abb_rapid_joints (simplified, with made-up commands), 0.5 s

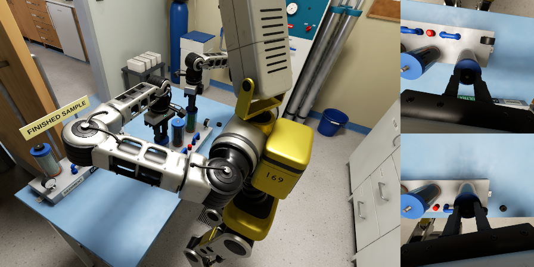R joints 97 57 -85 123 -81 97 53, 357 -207 185, 0 0 -100, 23 -97 0, 27. L joints 103 23 -92 111 -78 89 -97, 353 33 185, 0 0 -100, 10 100 0, 27. Torso joints 439. Base. Camera -17 498 717, 31 -69 -66, -88 -47 8
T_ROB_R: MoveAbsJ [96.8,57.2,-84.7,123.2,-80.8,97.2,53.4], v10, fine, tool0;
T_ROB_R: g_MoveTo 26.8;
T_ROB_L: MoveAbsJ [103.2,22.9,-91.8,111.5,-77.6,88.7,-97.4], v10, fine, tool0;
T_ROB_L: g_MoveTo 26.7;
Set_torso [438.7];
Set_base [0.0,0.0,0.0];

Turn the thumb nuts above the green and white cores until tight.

T_ROB_R: MoveAbsJ [98.6,57.4,-87.0,123.3,-80.4,95.9,115.2], v20, fine, tool0;
T_ROB_R: g_MoveTo 0.4;
T_ROB_L: MoveAbsJ [99.7,23.0,-88.4,111.6,-79.8,91.6,-154.1], v30, fine, tool0;
T_ROB_L: g_MoveTo 0.0;
Set_torso [439.7];
Set_base [-0.1,0.0,0.0];
